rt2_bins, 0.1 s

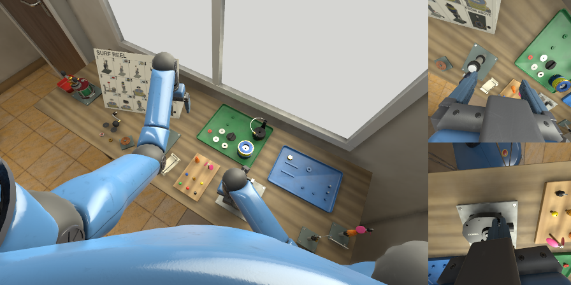R 307 -29 67, 0 0 -100, 31 95 0, 5. L 615 235 217, 0 0 -100, 0 -100 0, 94. Base. Camera 95 8 896, 48 6 -87, 12 -99 0

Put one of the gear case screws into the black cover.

0 128 128 128 128 128 87 255 128 128 128 128 128 128 0 128 128 128
